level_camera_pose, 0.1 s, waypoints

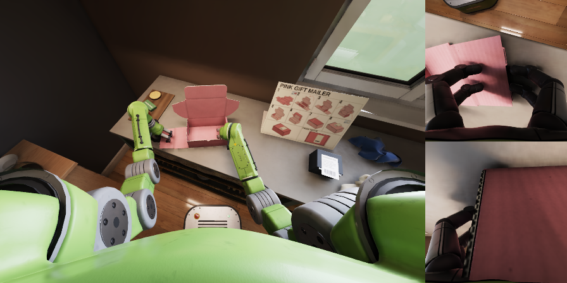R 80 727 480, -3 84 54, -100 1 -6, 5, tips 19 -16 129, 18 5 126, -18 5 129, -18 -16 128. L -293 741 441, 20 98 -3, -97 21 15, 43, tips 18 29 130, 18 -30 131, -18 -29 130, -18 31 131. Base. Head 0 60. Camera 745, 0 87 50, 100 0 0
R520682370497584554400501494005t500500500i500500500m500500500r500500500 L427685360520598497403521515043t500500500i500500500m500500500r500500500 B500500500 E500500

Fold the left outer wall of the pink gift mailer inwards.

R520685370497585553400500494001t500515492i500484489m500477484r500520488 L428685361522597511403520512043t500501500r500499500 E504499
